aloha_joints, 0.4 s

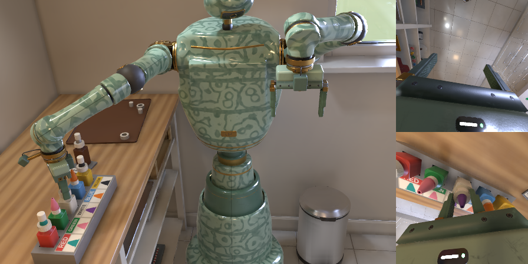R joints 106 3 119 51 -90 -88 -148, 580 -468 993, 1 1 -100, -80 -60 -1, 35. L joints 131 29 -108 71 162 -124 83, 534 207 1240, 0 0 -100, 0 100 0, 110. Torso joints 351. Base. Camera 1537 102 1746, -86 -14 -49, -12 99 -6
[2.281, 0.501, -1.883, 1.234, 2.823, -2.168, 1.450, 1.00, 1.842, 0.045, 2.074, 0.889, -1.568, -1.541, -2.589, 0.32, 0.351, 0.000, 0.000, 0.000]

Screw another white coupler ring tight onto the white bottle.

[2.281, 0.501, -1.883, 1.234, 2.823, -2.168, 1.450, 1.00, 1.843, 0.049, 2.083, 0.884, -1.580, -1.537, -1.923, 0.27, 0.351, 0.000, 0.000, 0.000]
